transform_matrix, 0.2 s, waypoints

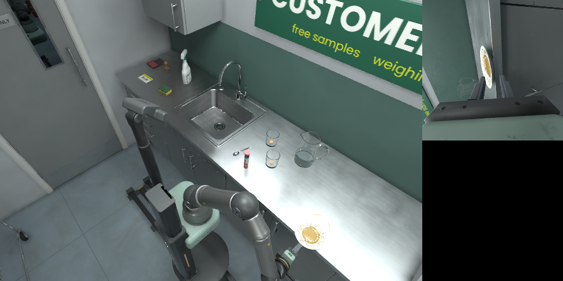R 256 -481 30, 94 0 -33, -33 0 -94, 32. Base. Camera -287 -560 1276, 42 52 -75, 75 -66 -4
matrix: -0.001 -0.335 0.942 0.256 -1.000 -0.003 -0.002 -0.481 0.004 -0.942 -0.335 0.030; gripper: 0.032
base: 0.000 0.000 0.000

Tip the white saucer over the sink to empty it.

stay
